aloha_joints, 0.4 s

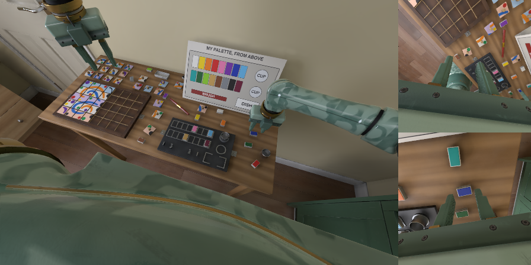R joints 76 25 -97 86 99 -88 84, 479 -116 48, 0 0 -100, 11 -99 0, 37. L joints 118 79 -104 112 -123 119 -147, 392 410 297, -1 0 -100, 65 -76 0, 44. Torso joints 366. Base. Camera 117 20 583, 44 15 -88, 31 -95 0
[2.054, 1.384, -1.807, 1.963, -2.144, 2.070, -2.561, 0.40, 1.330, 0.441, -1.691, 1.493, 1.721, -1.539, 1.459, 0.34, 0.366, 0.000, 0.000, 0.000]

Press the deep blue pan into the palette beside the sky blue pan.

[2.054, 1.383, -1.807, 1.963, -2.144, 2.070, -2.561, 0.40, 1.322, 0.439, -1.691, 1.482, 1.712, -1.530, 1.457, 0.34, 0.366, 0.000, 0.000, 0.000]
